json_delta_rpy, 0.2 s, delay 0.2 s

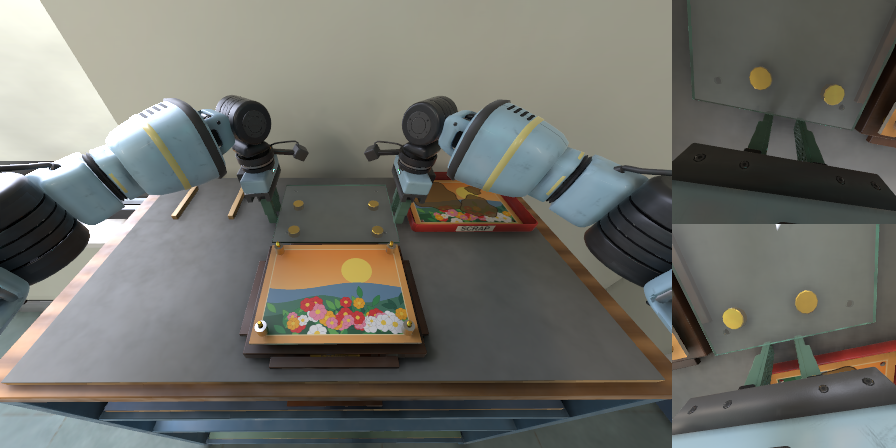R 637 -141 29, 0 9 -100, 100 0 0, 30. L 638 140 30, -1 -8 -100, -100 1 1, 30. Base. Head 0 44. Camera 221 0 396, 72 0 -70, 0 -100 0

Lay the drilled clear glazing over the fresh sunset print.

{"right": {"position": {"x": 0.1, "y": 0.8, "z": 0.6}}, "left": {"position": {"x": -0.6, "y": 0.0, "z": 0.4}}}
